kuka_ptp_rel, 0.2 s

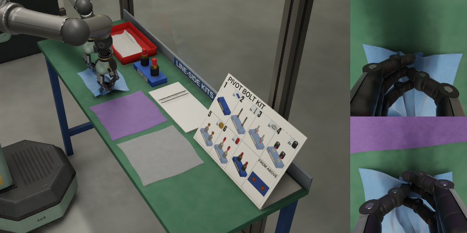R joints 100 62 -121 116 -68 -5 -35, 434 -338 35, 0 0 -100, -100 6 0, 0, tips 0 -6 143, 23 0 143, 0 10 147, -23 -6 142. L joints 95 -17 -115 75 -66 12 1, 447 -153 36, -1 1 -100, 100 -5 -1, 0, tips 0 5 141, 23 -1 143, 0 -6 147, -23 5 142. Torso joints 743. Base. Camera -166 -1887 1224, 40 65 -64, 85 -52 0

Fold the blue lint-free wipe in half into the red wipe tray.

R: GRIP(6.1)
R: SET_thumb({thumb_x 0.0, thumb_y -24.6, thumb_z 8.3})
R: SET_index({index_x 0.0, index_y 20.6, index_z 4.0})
R: SET_middle({middle_x 0.0, middle_y 22.6, middle_z 5.5})
R: SET_ring({ring_x 0.0, ring_y 22.4, ring_z 5.1})
L: GRIP(14.6)
L: SET_thumb({thumb_x 0.0, thumb_y 20.0, thumb_z 5.0})
L: SET_index({index_x 0.0, index_y -18.0, index_z 2.9})
L: SET_middle({middle_x 0.0, middle_y -20.0, middle_z 3.5})
L: SET_ring({ring_x 0.0, ring_y -15.7, ring_z 2.9})
